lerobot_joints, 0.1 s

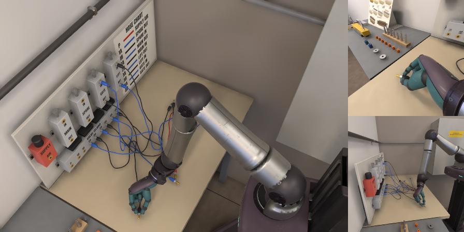R joints 18 62 4 108 -75 -45 64, 502 69 32, -13 61 -79, 98 21 0, 2, tips 16 34 124, 16 57 125, 7 45 63, -10 43 56, -22 42 51. Torso joints 789. Base. Camera 245 507 1280, 16 -57 -80, -96 -27 0
{"j1.pos": 17.5, "j2.pos": 61.8, "j3.pos": 3.6, "j4.pos": 108.1, "j5.pos": -75.2, "j6.pos": -45.1, "j7.pos": 63.9, "grip.pos": 2, "thumb_x.pos": 15.9, "thumb_y.pos": 34.4, "thumb_z.pos": 124.2, "index_x.pos": 15.9, "index_y.pos": 57.2, "index_z.pos": 125.3, "middle_x.pos": 6.6, "middle_y.pos": 45.1, "middle_z.pos": 62.7, "ring_x.pos": -9.7, "ring_y.pos": 42.7, "ring_z.pos": 56.4, "little_x.pos": -21.8, "little_y.pos": 41.8, "little_z.pos": 51.2, "t1.pos": 788.8, "forward.pos": 0.0, "left.pos": 0.0, "turn_left.pos": 0.0}

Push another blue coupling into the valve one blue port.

{"j1.pos": 19.1, "j2.pos": 63.9, "j3.pos": 1.8, "j4.pos": 109.0, "j5.pos": -80.9, "j6.pos": -48.3, "j7.pos": 61.1, "grip.pos": 0, "thumb_x.pos": 17.5, "thumb_y.pos": 46.9, "thumb_z.pos": 120.1, "index_x.pos": 18.1, "index_y.pos": 44.4, "index_z.pos": 120.4, "middle_x.pos": 6.5, "middle_y.pos": 45.3, "middle_z.pos": 63.2, "ring_x.pos": -9.8, "ring_y.pos": 42.3, "ring_z.pos": 57.1, "little_x.pos": -21.4, "little_y.pos": 41.8, "little_z.pos": 51.2, "t1.pos": 788.8, "forward.pos": 0.1, "left.pos": -0.1, "turn_left.pos": 0.0}
